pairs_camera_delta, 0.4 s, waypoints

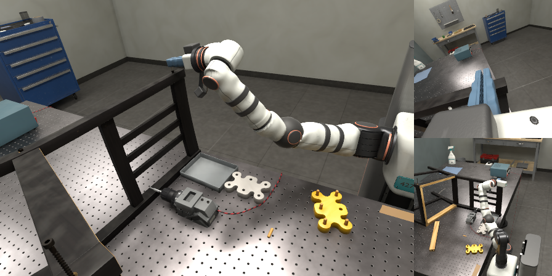R -103 -225 813, -74 -13 66, 63 -48 61, 3. Camera 627, -10 -82 -56

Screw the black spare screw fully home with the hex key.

position x=-2 y=+4 z=+2 rotation rx=+0.9 ry=+5.8 rz=+2.3 grip=-3
